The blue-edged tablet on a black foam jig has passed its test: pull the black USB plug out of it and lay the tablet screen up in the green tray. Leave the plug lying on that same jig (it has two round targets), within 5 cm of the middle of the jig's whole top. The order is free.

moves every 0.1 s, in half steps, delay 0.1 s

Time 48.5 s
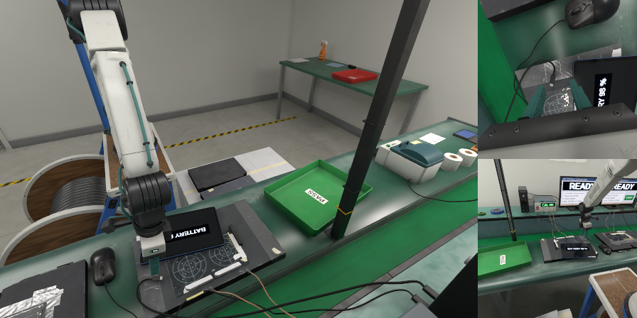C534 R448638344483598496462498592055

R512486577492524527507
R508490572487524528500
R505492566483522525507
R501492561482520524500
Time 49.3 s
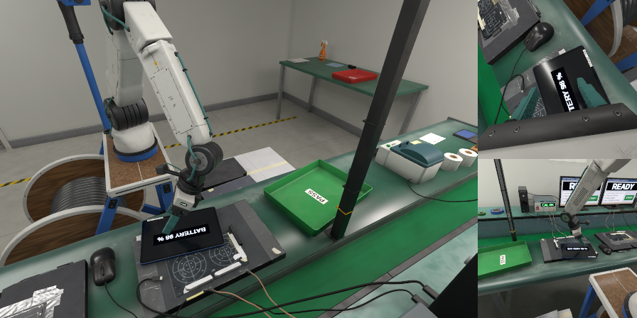C534 R450634372446582480490518598082

R497494538470512517507
R497492533466508515500
R499494532464504511506
R501494528464502508500
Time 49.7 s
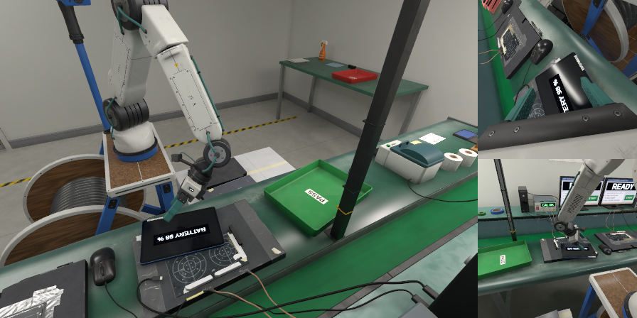C534 R450632380436568464493541591095

R502494527465502506505
R503494525464500505500
R508494523463496502500
R509496522463494499500
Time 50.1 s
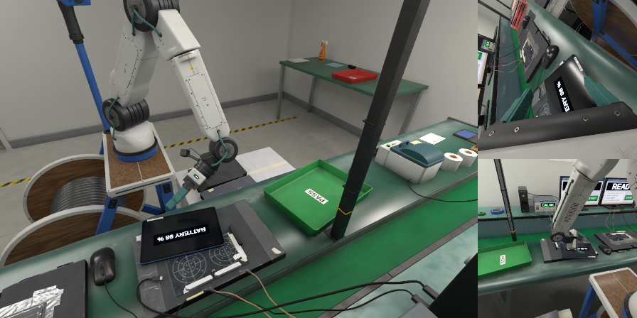C534 R451631385433554449491562578100

R509496522464492498500
R512496521465490493500
R514498521466488492500
R517498520466486492500
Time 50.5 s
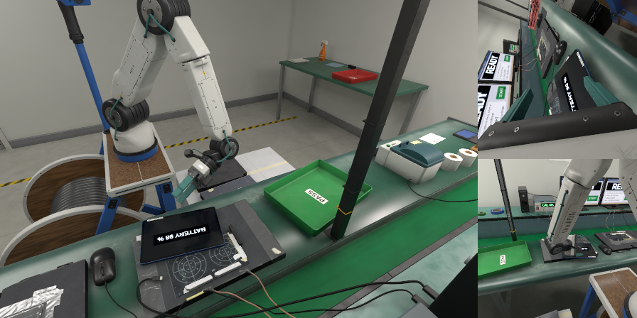C534 R453630390439539431489582557100

R517500520468484489500
R514500518476486489500
R512500514482490491500
R507502508491494496500
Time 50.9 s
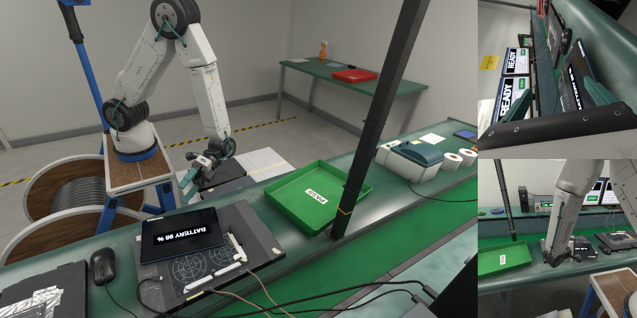C534 R457630394451526417491593535100

R503500502496496499500
hold
hold
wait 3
R494516501
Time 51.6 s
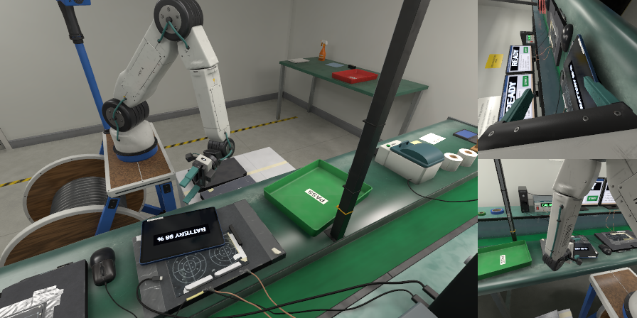C534 R458630394452525416491594533100

R488532499
R484546498
R481552498
R488540493
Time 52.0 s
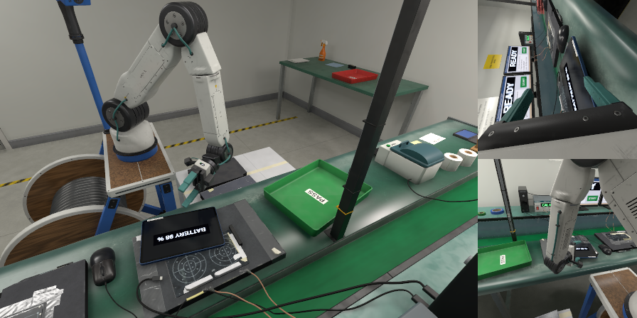C534 R455638394452525416491594533100

R496524485
R501512478
R505502476
R506500479
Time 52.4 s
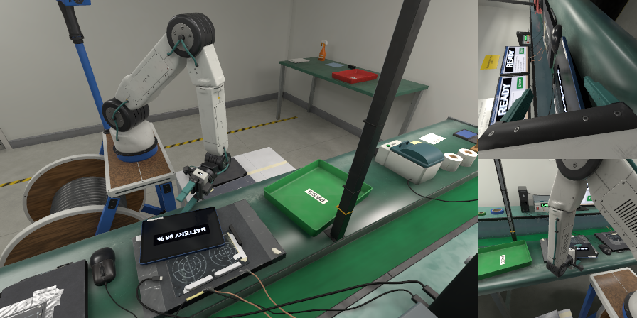C534 R454643391452525416491594533100

R505500484500500500476
R502498491
R500494500500500500460
R500492503500500500460
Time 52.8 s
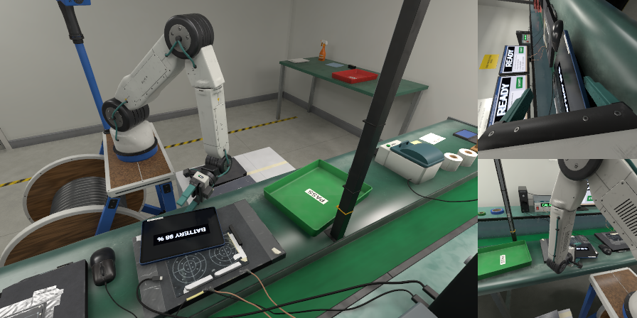C534 R455643387452525416491594533100

R500490503500500500460
R499488504500500500460
R499488504500500500469
R498490503
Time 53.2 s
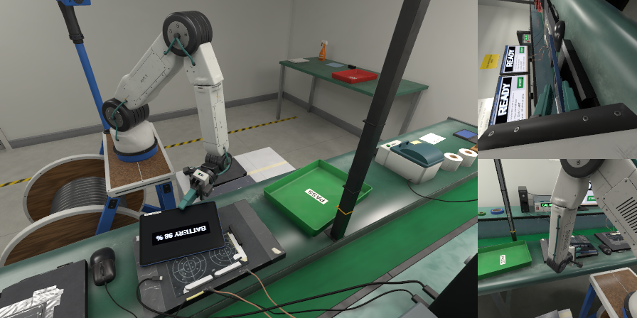C534 R455640388452525416491594533009

R498492503
R498494503
hold
hold
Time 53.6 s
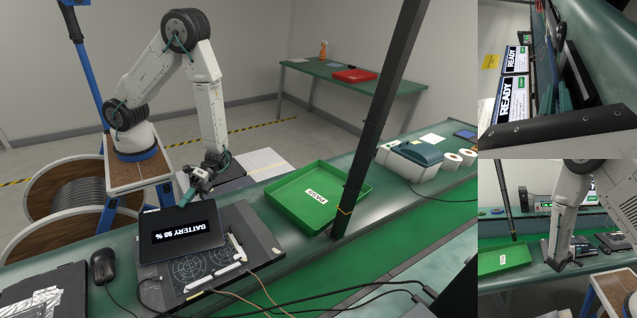C534 R455639389452525416491594533009

R496492515
R492482527
R491464531
R494448531
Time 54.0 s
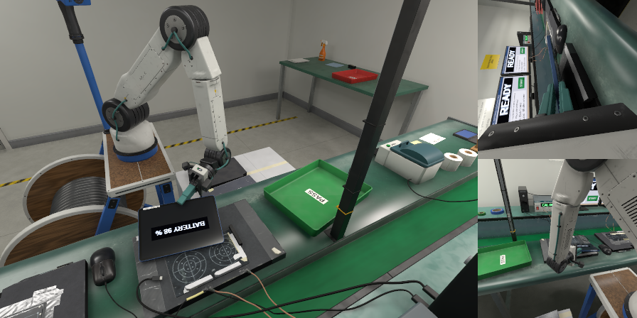C534 R454637393452526416491594534009

R515440526498498499500
R542444521500496500500
R572458524503494502500
R595474527503492502500
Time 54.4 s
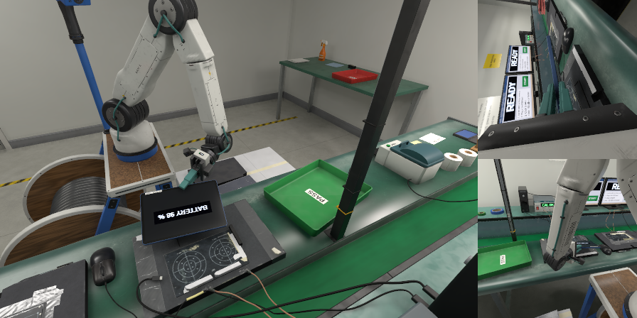C534 R460625399454527416490593536009

R604482528503490502500
R607484528503490502500
R607484528503490502500
R607486528503490502500
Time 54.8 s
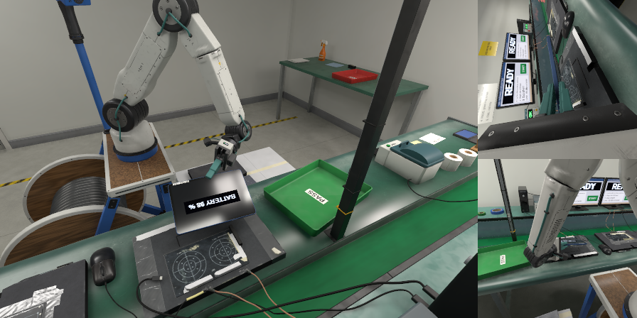C534 R483621405459531414486591539009

R607488528504490501500
R608488529506490502500
R607488528505490504500
R607492528503490502500
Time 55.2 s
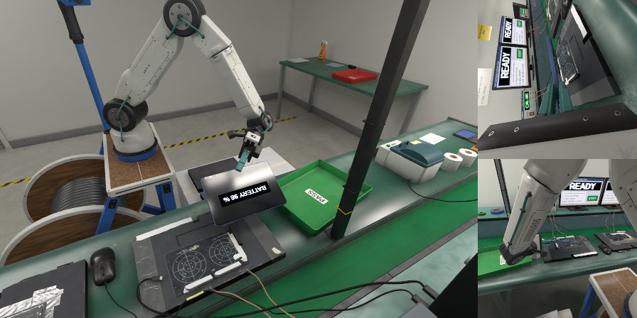C534 R504619411464535414481588543009

R607494528503490502500
R607494528503490502500
R608496526503490502500
R608498526503490502500
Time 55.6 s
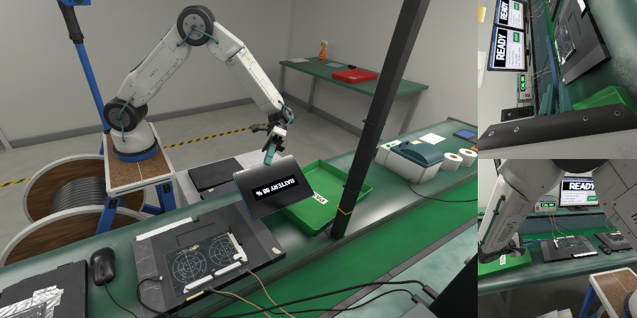C534 R528617417469538413476585546009

R608498526503490502500
R607498528503490502500
R607500528505490504500
R605502527503490502500
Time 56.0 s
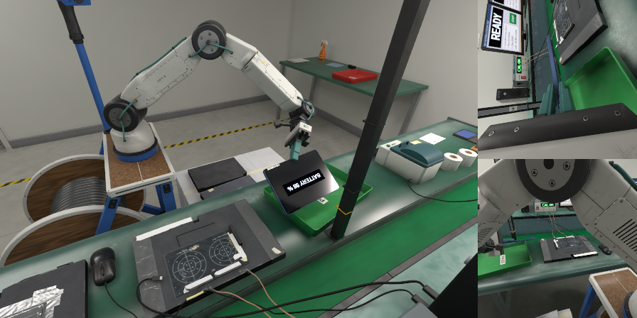C534 R555617424475542413469582548009

R590500520502492501500
R569500515502494501500
R540498507499496502500
R515500504497498500500
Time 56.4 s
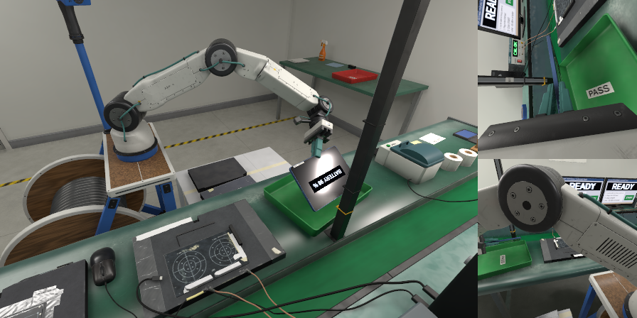C534 R573618428478545413465579550009

R503498500
hold
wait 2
R500498500497500498500
hold
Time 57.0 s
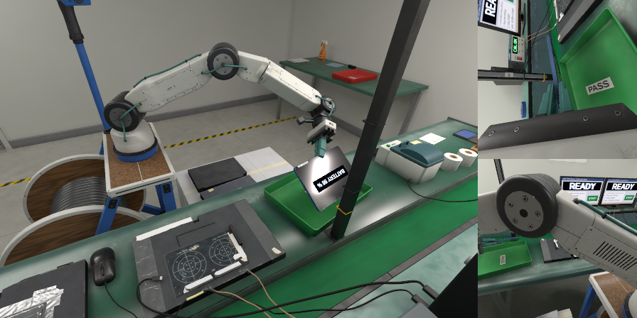C534 R574618428479544413465580549009

R500496500
R500496500497500500500
hold
R500504500
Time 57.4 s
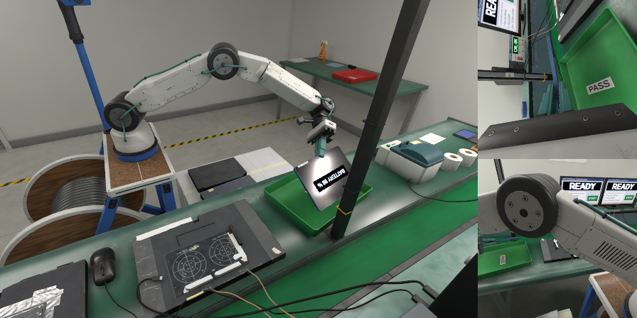C534 R574618428479544413465580549009

R504528498
R505554496498498499500
R505562496
R505552496
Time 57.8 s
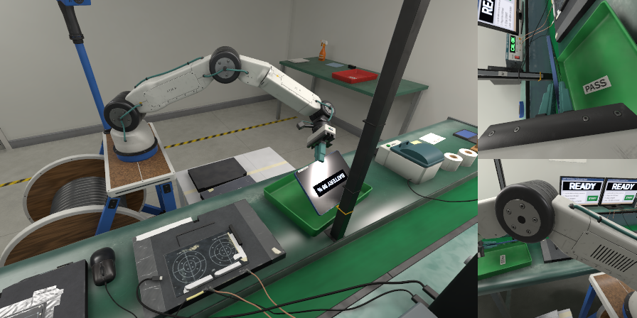C534 R575626428480544413464580548009

R505542496
R502524497
R500512500
R500502500500498500540
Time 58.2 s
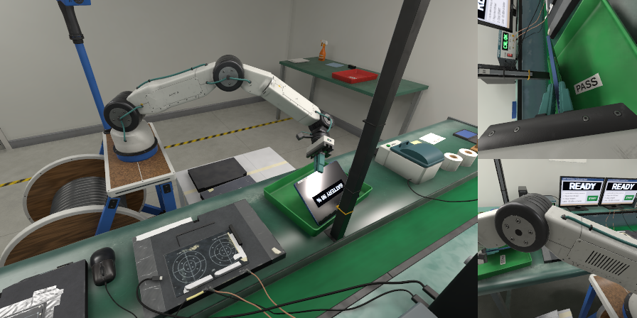C534 R576635427480544412464580548009

R500500500500498500540
R500500500500500500540
R499500502500500500540
R499498502500500500540
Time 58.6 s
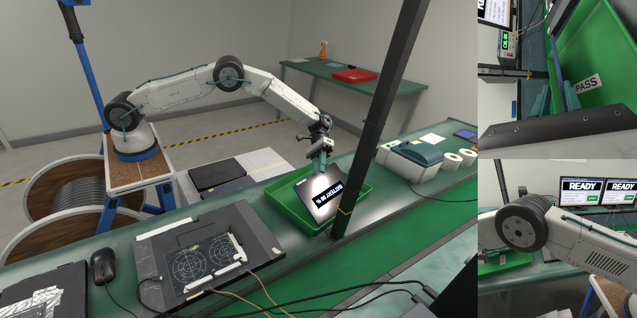C534 R576635427480544412464580548042

R500498500500500500540
R500500500500500500519
hold
R500502500
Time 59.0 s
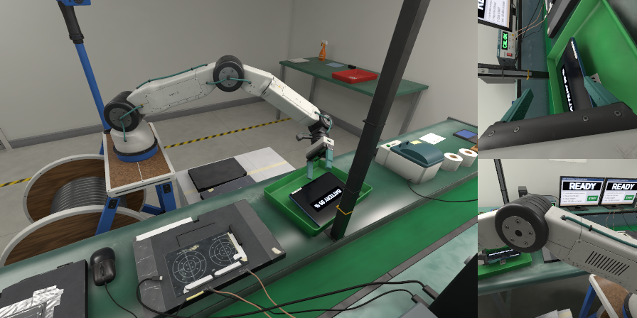C534 R576635427480544412464580548100

R504514495506494499500
R507526490511488498500
R506530489515488496500
R505532494515486496500
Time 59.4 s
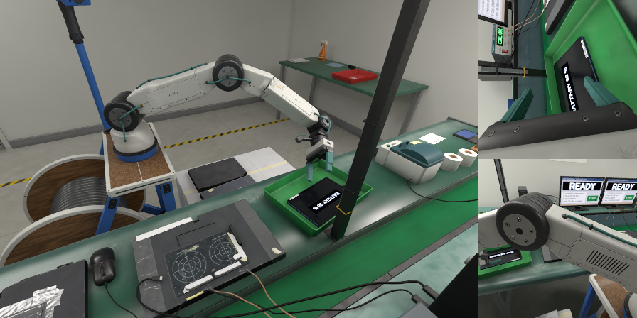C534 R577639426485549414462578551100

R502532497515484496500
R499530502516486495500
R495518506512492497500
R489512514506496499500
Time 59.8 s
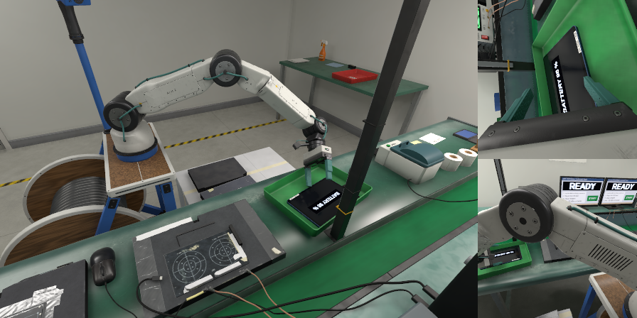C534 R577645425496559419459573555099

R486512519503498500500
R487512518
R490512510
hold
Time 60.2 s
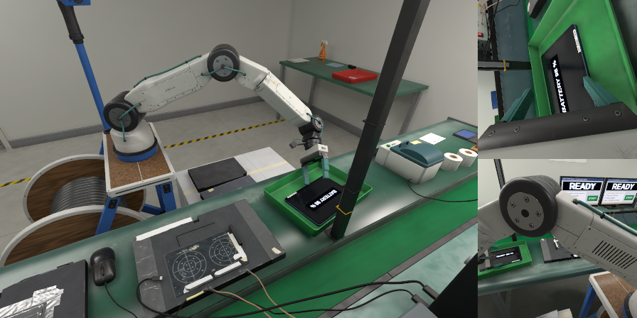C534 R575645429497560420459572555098

hold
R496496502
R496478505
R494450518
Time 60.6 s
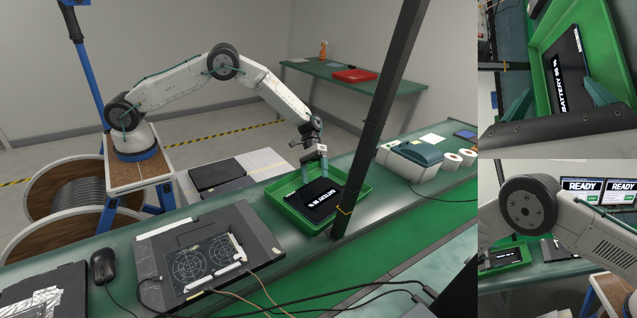C534 R574643429497560420459572556100

R490430530
R487420533
R482426524500502503496
R469448494501504506500
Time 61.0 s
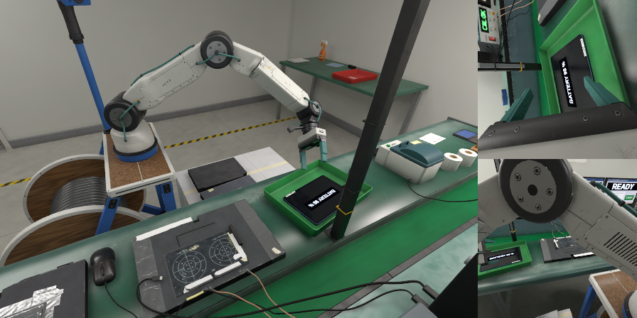C534 R572629435497560420459572556100

R456472462503508510491
R444492435505510514500
R435502421505512516485
R431506415506514515500
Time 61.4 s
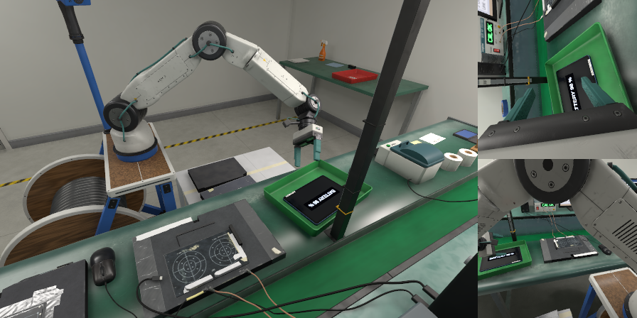C534 R561624425487562422456567560085

R431508415506514515494
R427508417508514516500
R426508419509514514493
R426508422509514514500
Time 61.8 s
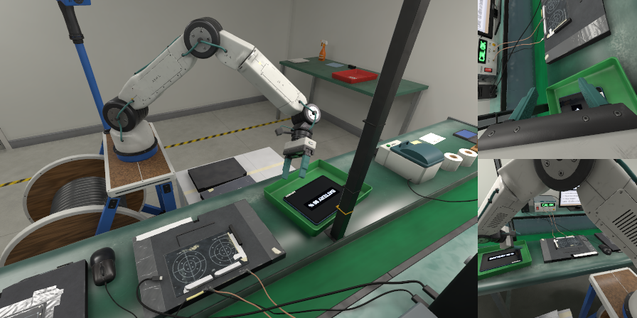C534 R545625406472564428456558569072

R425512423509514514494
R424512425510516513500
R421510425512516511492
R420510427512514511500
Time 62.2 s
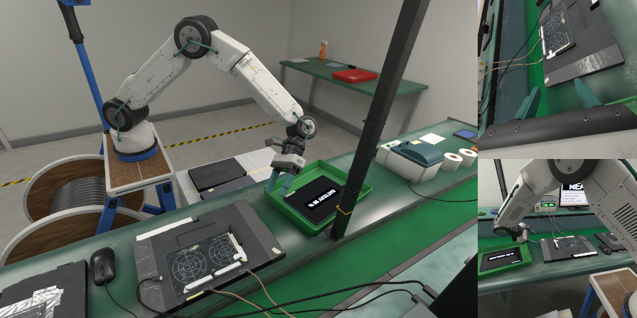C534 R526628387456566439459546579058

R420512430513516510493
R421514432513516510500
R418514433513516510493
R417514434514516508500
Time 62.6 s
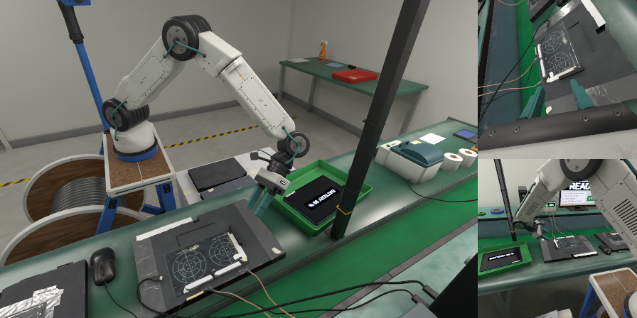C534 R507631372445568452466535588044

R415516436515516506492
R416516439514516505500
R415516440514516505494
R413514442515516504500
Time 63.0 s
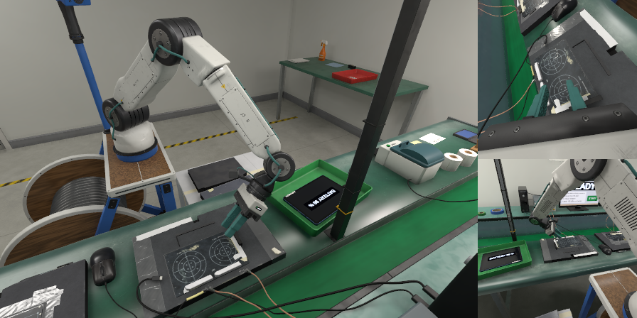C534 R490635360437570465475524594030

R412514444516516502500
R410516447516516502500
R410516450514518501500
R408516453516518499500
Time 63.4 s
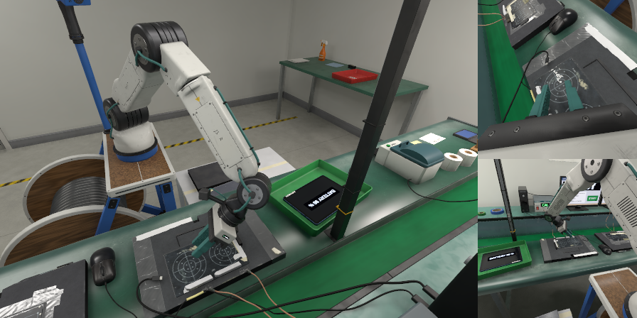C534 R468639346433572485490511599030

R409514458516516499500
R421512465511512498500
R439508474508510499500
R465504486506506499500
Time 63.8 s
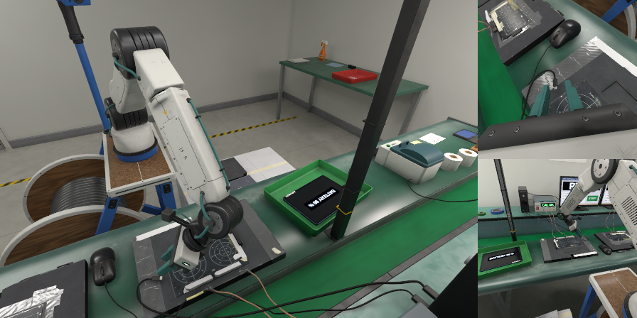C534 R450641338433574499500501600030

R488502496
hold
R500500500
hold
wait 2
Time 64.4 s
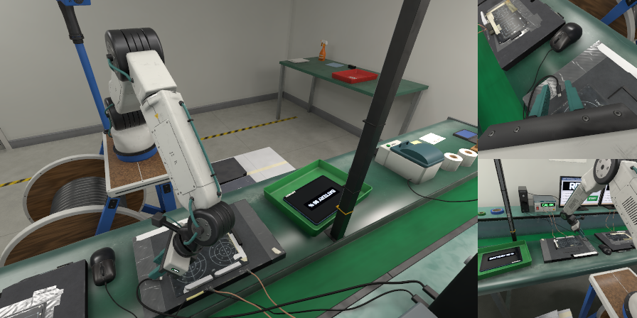C534 R448642338433574500501500600030

R494518501500502500500
R492534501500504500500
R492536501500504500500
R493528500
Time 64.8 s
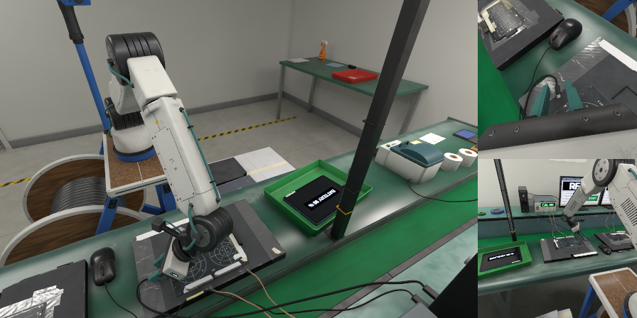C534 R447648338433574502503500600030

R493522500
R493518500
R496510499
hold
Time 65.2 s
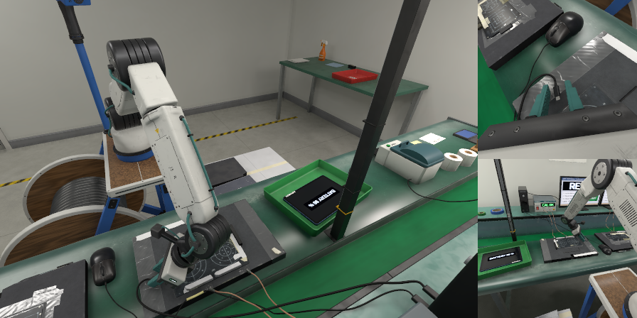C534 R446652338433574502503500600030

hold
R500500500500500500470
hold
hold
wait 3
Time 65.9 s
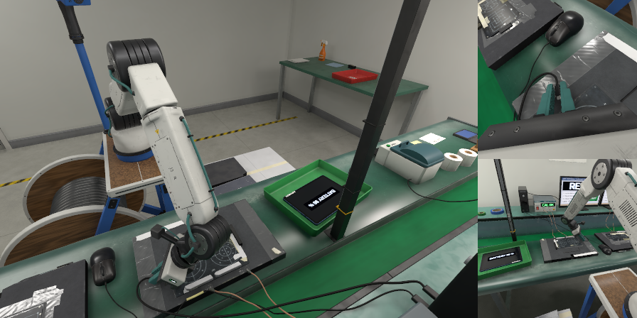C534 R446652338433574502503500600012

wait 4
R500484503
R506472509500498500500
R526478535500490500500
R545490559500480500500
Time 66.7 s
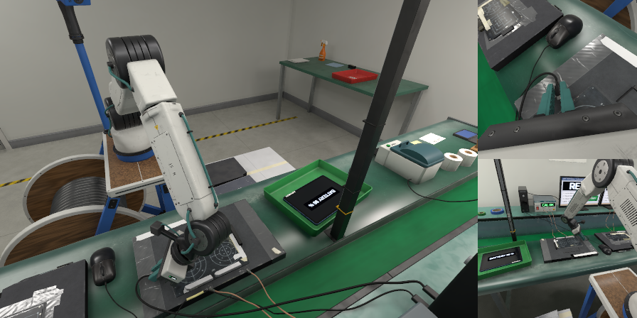C534 R447648340433574501502500600012

R556494572500476500500
R558498576500476500500
R558500576500476500500
R558498576502476501500
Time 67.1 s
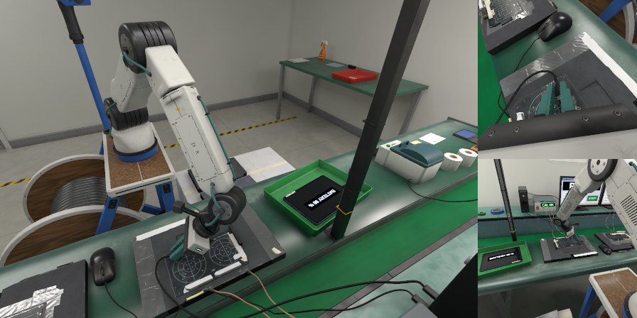C534 R460647356434574488483501599012

R559498577503476500500
R558500576501476498500
R557498573500476500500
R554500561500478500500
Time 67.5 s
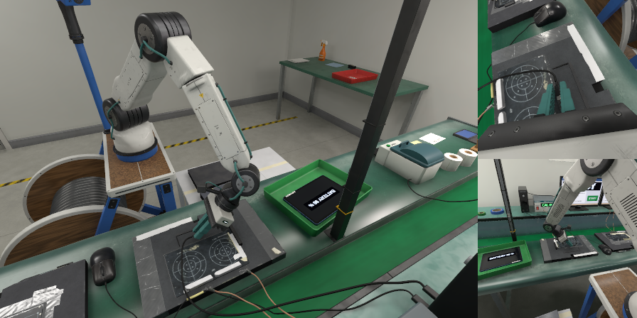C534 R473647372437574476464501593012

R534502511501486498500
R514502458503494500500
R501508438
R498512443498498499500
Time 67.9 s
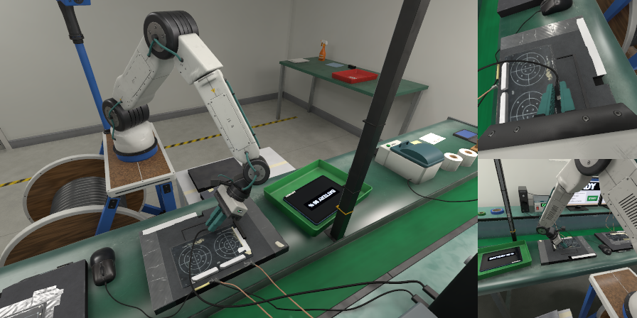C534 R479647371440574471456499590012

R499514464
R498516489
hold
R500502500500500500512
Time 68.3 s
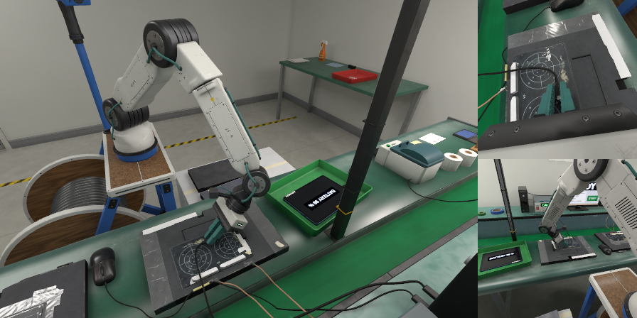C534 R479651365440574470456500590012

hold
hold
hold
hold
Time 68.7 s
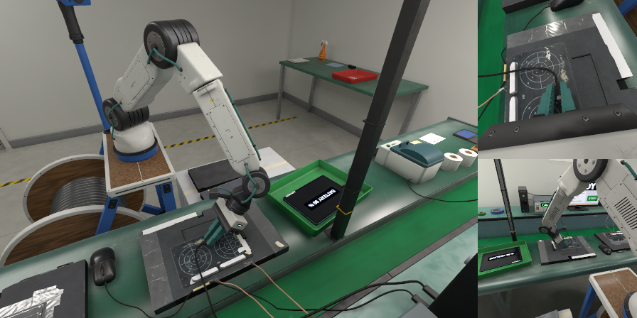C534 R479651365440574470456500590024

hold
hold
hold
hold
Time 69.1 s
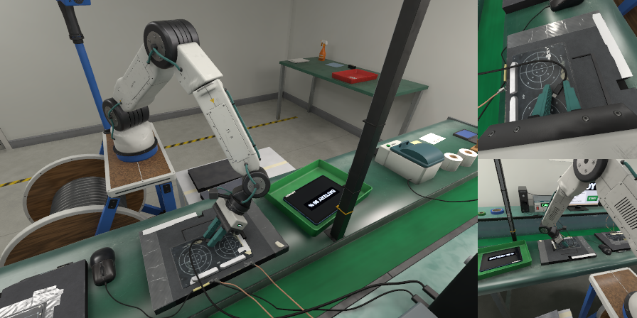C534 R479651365440574470456500590024

hold
R500488500500500500506
R502474501500500500515
R504452505
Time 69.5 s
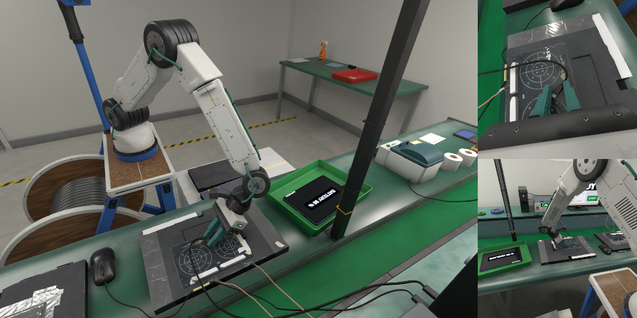C534 R479649365440574470456500590024

R504432511500500500522
R507412518
R509404522500500500505
R508414519
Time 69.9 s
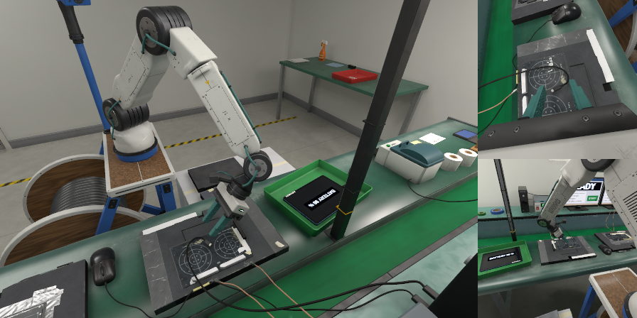C534 R480635368440574470455500590046

R508436513
R504464508
R500486503
R500496500
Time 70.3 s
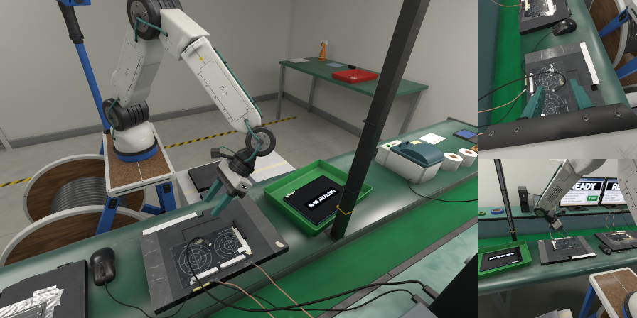C534 R482621371441575470455501589050

hold
hold
hold
hold
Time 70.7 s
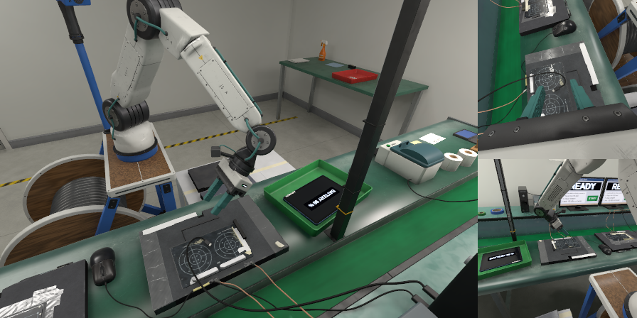C534 R482620371440574470456500590050

hold
hold
hold
hold
